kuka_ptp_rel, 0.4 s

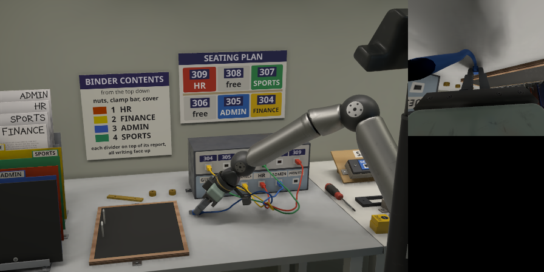R joints -8 38 43 99 -27 15 -3, 514 463 20, 29 58 -76, -90 44 0, 12. Torso joints 313. Camera -736 636 625, 95 -15 -27, -16 -99 -1

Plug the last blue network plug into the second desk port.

PTP_REL {A1 2.91, A2 0.82, A3 3.70, A4 -0.98, A5 1.96, A6 2.18, A7 -1.10}
GRIP(0.0)
